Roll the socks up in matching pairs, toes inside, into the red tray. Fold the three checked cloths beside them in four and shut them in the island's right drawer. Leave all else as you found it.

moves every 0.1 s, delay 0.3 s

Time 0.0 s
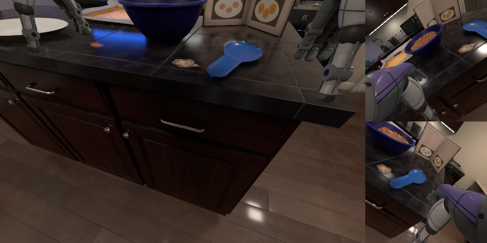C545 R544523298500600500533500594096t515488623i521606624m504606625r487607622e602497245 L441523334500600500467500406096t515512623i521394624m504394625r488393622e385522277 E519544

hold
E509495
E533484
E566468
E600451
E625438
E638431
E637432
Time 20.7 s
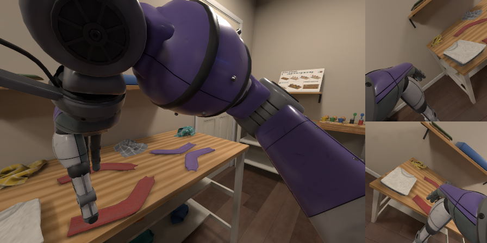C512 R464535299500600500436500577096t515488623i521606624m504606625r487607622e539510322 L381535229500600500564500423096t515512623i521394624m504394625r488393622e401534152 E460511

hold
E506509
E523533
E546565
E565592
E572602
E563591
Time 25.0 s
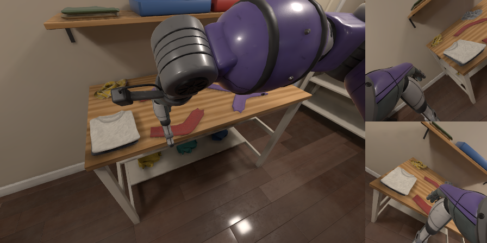C542 R489568320500600500468500595096t515488623i521606624m504606625r487607622e571518312 L386568284500600500532500405096t515512623i521394624m504394625r488393622e382531187 E481542

R500499500e500491498 Le501485498
Re500493498 Le501489499
Re500494499 Le500492499
L500498500
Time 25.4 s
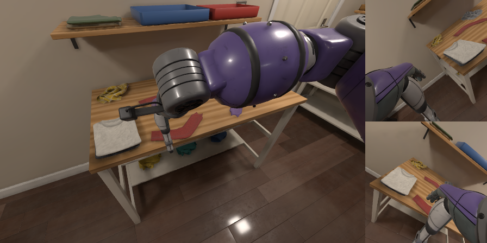C542 R488576322500600500468500595096t515488623i521606624m504606625r487607622e570522314 L385576286500600500532500405096t515512623i521394624m504394625r488393622e381532188 E481542

Re500497499 Le500495499
hold
hold
hold
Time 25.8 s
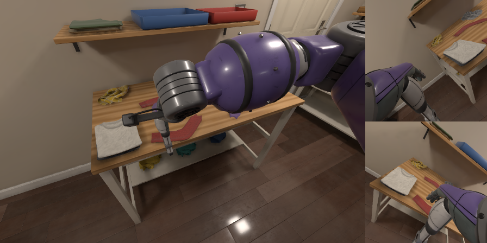C542 R488579323500600500468500595096t515488623i521606624m504606625r487607622e570523314 L385579287500600500532500405096t515512623i521394624m504394625r488393622e381532189 E481542

hold
hold
hold
R500499500 B501499500
B504496501
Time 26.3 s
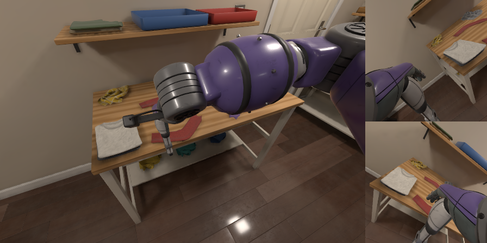C542 R487580323500600500468500595096t515488623i521606624m504606625r487607622e570523315 L384580287500600500532500405096t515512623i521394624m504394625r488393622e381532189 E481542

B508492501
B512487502
B515483502
B518480503
B522477503
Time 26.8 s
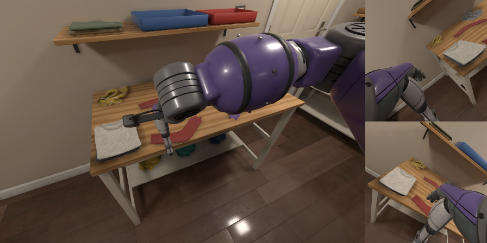C542 R488579324500600500468500595096t515488623i521606624m504606625r487607622e570523315 L384580287500600500532500405096t515512623i521394624m504394625r488393622e381532190 E481542

B525473504
B528469504
B531467504
B533466504
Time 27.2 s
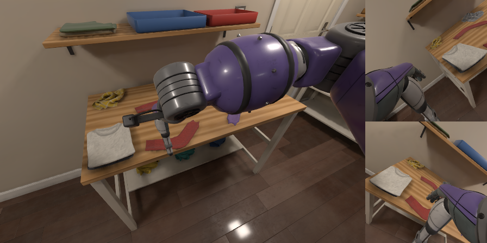C542 R488579324500600500468500595096t515488623i521606624m504606625r487607622e570523315 L385579287500600500532500405096t515512623i521394624m504394625r488393622e381532190 E481542

B535463505
B535462505
B536461505
B536461505
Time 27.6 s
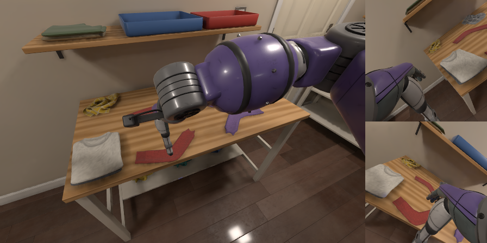C542 R488579323500600500468500595096t515488623i521606624m504606625r487607622e570523315 L384579287500600500532500405096t515512623i521394624m504394625r488393622e381532189 E481542

B537460506
B536461506
B536462505
B535464505
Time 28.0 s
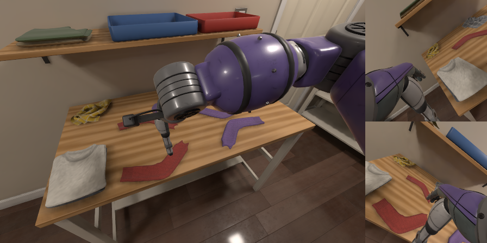C542 R487579323500600500468500595096t515488623i521606624m504606625r487607622e570523314 L384579287500600500532500405096t515512623i521394624m504394625r488393622e381532189 E481542

B533465505
B531467505
B528469504
B525473503
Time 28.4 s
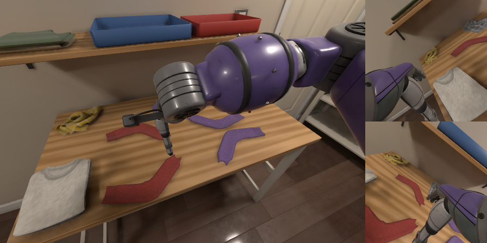C542 R487579323500600500468500595096t515488623i521606624m504606625r487607622e570523314 L384579287500600500532500405096t515512623i521394624m504394625r488393622e381532189 E481542

B523475503
B520479503
B516483502
B512487502
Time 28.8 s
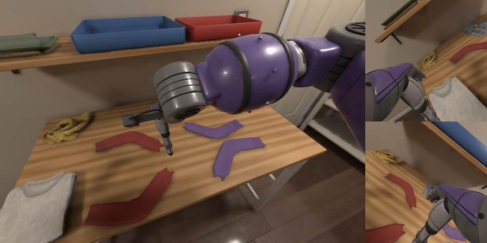C542 R487579323500600500468500595096t515488623i521606624m504606625r487607622e570523314 L384579287500600500532500405096t515512623i521394624m504394625r488393622e381532189 E481542

B508491501
B504495501
hold
hold
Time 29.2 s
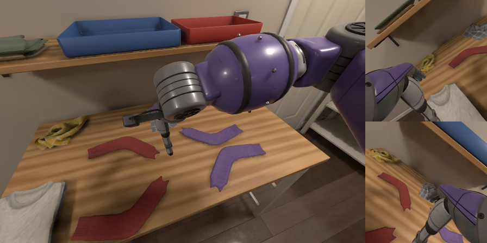C542 R487579323500600500468500595096t515488623i521606624m504606625r487607622e570523314 L384579287500600500532500405096t515512623i521394624m504394625r488393622e381532189 E481542

hold
hold
hold
R518503503 L505501499
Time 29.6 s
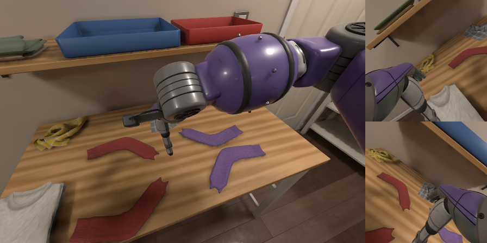C542 R488579323500600500468500595096t515488623i521606624m504606625r487607622e570523315 L384579287500600500532500405096t515512623i521394624m504394625r488393622e381532190 E481542

R536505506 L509502498
R545506507 L512502498
R544506508 L512501498
R543506508e544505473 L511502498
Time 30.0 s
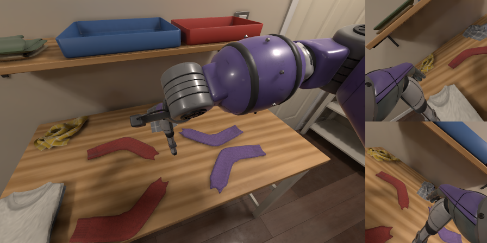C542 R495580325500600500468500595096t515488623i521606624m504606625r487607622e578525312 L386580287500600500532500405096t515512623i521394624m504394625r488393622e381532189 E481542

R544506507e543504469 L510502498
R544506507e541506466 L511502498
R545506508 L511502498
R544506508 L511503498
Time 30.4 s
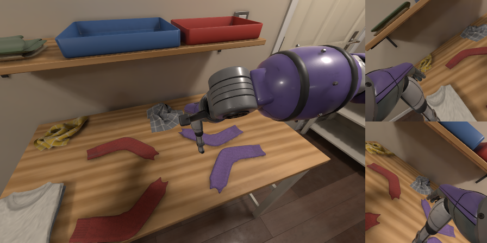C542 R513583328500600500468500595096t515488623i521606624m504606625r487607622e597527301 L391580286500600500532500405096t515512623i521394624m504394625r488393622e381532189 E481542

R543507508 L511503498
R544506508500501500500 L511502498500501500500
R542506507 L511502498
R527503504 L507501499
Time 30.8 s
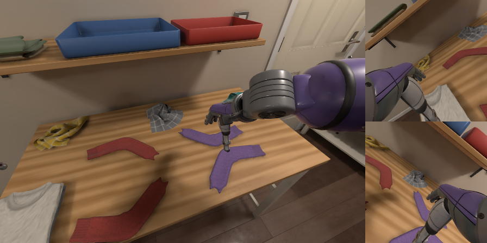C542 R531586331500600500467500595096t515488623i521606624m504606625r487607622e612531285 L395582285500600500532500405096t515512623i521394624m504394625r488393622e381532189 E481542

R510501502
hold
hold
hold
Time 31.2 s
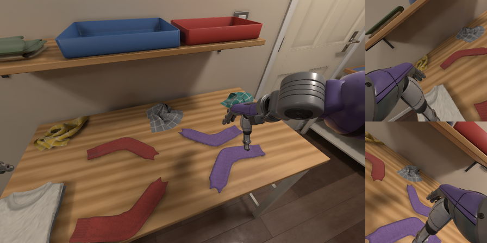C542 R543587333499600500468500595096t515488623i521606624m504606625r487607622e618533275 L398582285500600500532500405096t515512623i521394624m504394625r488393622e380532190 E481542

hold
E509506
E531525
E557547
E573560
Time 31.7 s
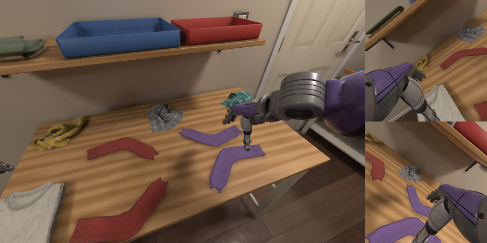C542 R543587333500600500469500595096t515488623i521606624m504606625r487607622e618533274 L399582285500600500531500405096t515512623i521394624m504394625r488393622e380532190 E481542

E566554
hold
hold
hold
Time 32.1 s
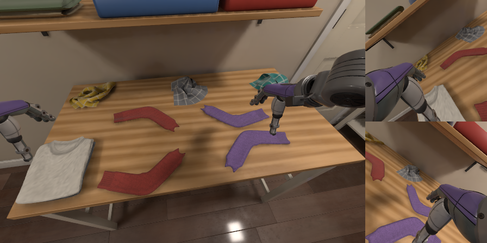C554 R568583321500600500493500600096t515488623i521606624m504606625r487607622e626529246 L416578311500600500507500400096t515512623i521394624m504394625r488393622e375528224 E496554

hold
hold
hold
hold
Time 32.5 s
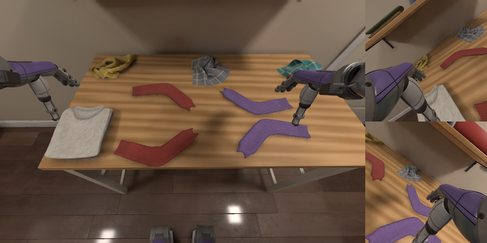C557 R574582317500600500501500600096t515488623i521606624m504606625r487607622e626528238 L422577318500600500499500400096t515512623i521394624m504394625r488393622e374527234 E500557

L518507501500507500500t500496501i500504501m500504500r500505500
L537514502500513500500t500490501i500510501m500510500r500510500
L547517502500517500500t500489501i500512501m500512500r500512500
L546516502500517500500t500488500i500512500m500512500r500512500
L545517502500517500500t500488500i500511500m500512500r500512500
L545517502500516500500t500496500i500499500m500503500r500506500
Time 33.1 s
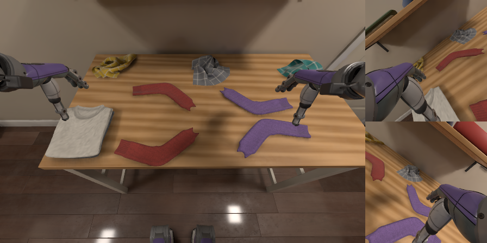C557 R574582317500600500501500600096t515488623i521606624m504606625r487607622e626528238 L431581319500600500487500401088t515505624i521403626m504401625r488401622e376529242 E500557

L545517502500516500500t500490500i500505500m500503500r500506500e513507536
L545517502500517499500t500498500i500502500m500502500r500502500
L545516502500517499500t500497500m500505500r500503500
L546517501500517499500t500497500i500501500m500501500
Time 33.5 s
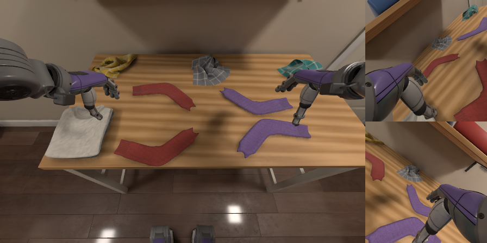C557 R574582317500600500501500600096t515488623i521606624m504606625r487607622e626528238 L450588319500600500464500407067t515494624i521411626m504412625r488413622e380533256 E500557

L544518497500515500500t501484498i500508499m500504499
L540520492500512500500t499500500i500501500m500502500
L538520489500511500500t499505500i500501500
L539521489501511499500i500498500e523515523
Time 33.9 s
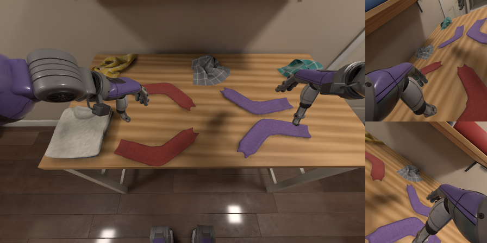C557 R574582317500600500501500600096t515488623i521606624m504606625r487607622e626528238 L469595320500600500442500418057t515487624i521415626m504415625r488417622e388538271 E500557

L540521490501511499500t500503500e525514523
L540521489500512500500
L539520489500512500500
L535520490500510500500
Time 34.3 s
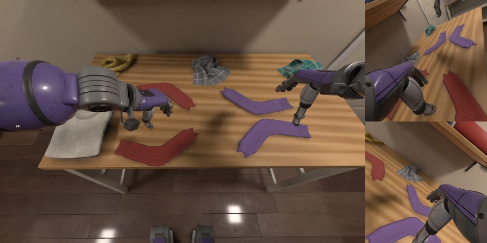C557 R574582317500600500501500600096t515488623i521606624m504606625r487607622e626528238 L486603316500600500430500429056t515488624i521418625m504417625r488417622e398544281 E500557

L523520494500506500500
L509519498
L501519499
L499518500
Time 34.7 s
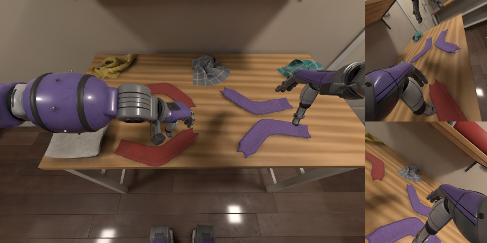C557 R574582317500600500501500600096t515488623i521606624m504606625r487607622e626528238 L501612311499600500419499441056t515489624i521417625m504417625r488417622e409551288 E500557

L499511500
hold
hold
hold
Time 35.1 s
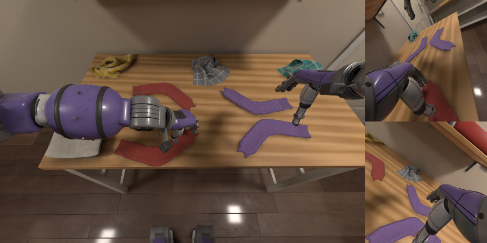C557 R574582317500600500501500600096t515488623i521606624m504606625r487607622e626528238 L502620311499600500419499441056t515489624i521417625m504417625r488417622e410555286 E500557

L500505500
L500509500
L500508499
L500503500
hold
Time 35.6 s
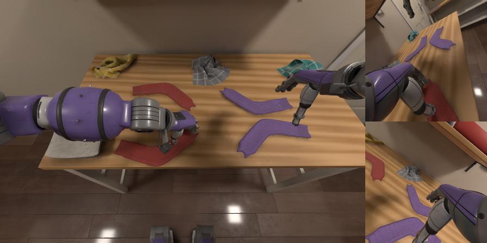C557 R574582317500600500501500600096t515488623i521606624m504606625r487607622e626528238 L502621311500600500419499441056t515489624i521417625m504417625r488417622e410556286 E500557

hold
L500501500
L500503500
hold
hold
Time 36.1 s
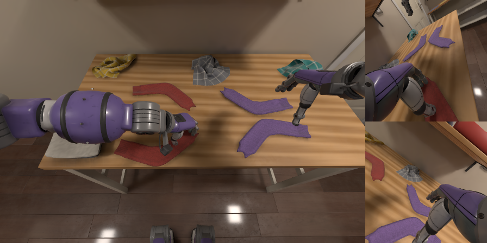C557 R574582317500600500501500600096t515488623i521606624m504606625r487607622e626528238 L502623311500600500419500441056t515489624i521417625m504417625r488417622e410557286 E500557

hold
L500501500
L500502500
L500502500e500498501
Le500497502
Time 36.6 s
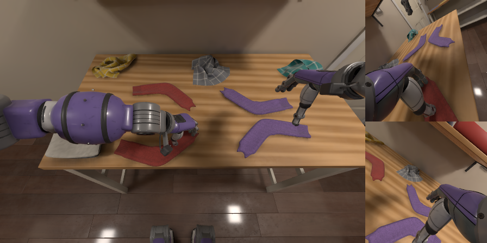C557 R574582317500600500501500600096t515488623i521606624m504606625r487607622e626528238 L502623311500600500419500441056t515489624i521417625m504417625r488417622e410557286 E500557

hold
hold
hold
L500501500501500499500i500501500
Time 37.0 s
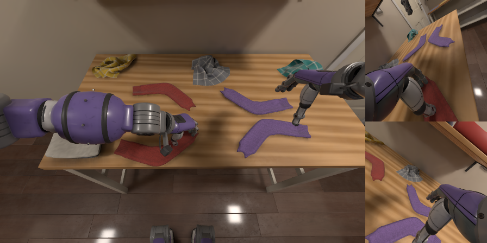C557 R574582317500600500501500600096t515488623i521606624m504606625r487607622e626528238 L502624311500600500419500441056t515489624i521417625m504418625r488417622e410557286 E500557

L500502500501500498500
hold
Lt501499500
hold
hold
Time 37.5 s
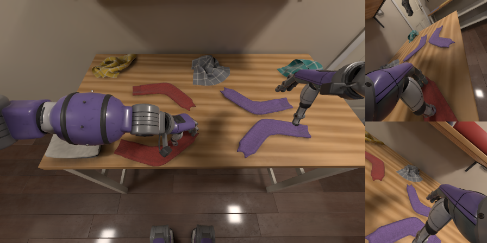C557 R574582317500600500501500600096t515488623i521606624m504606625r487607622e626528238 L502624311501600501419502441057t515489624i521418625m504418625r488417622e409557285 E500557

Lt501494500i500505500m500505500r500505500
hold
Li500505500m500505500r500505500
Lt500495500i500505500m500505500r500505500
Lt500495500i500505500m500505500r500505500
Li500505500m500505500r500505500
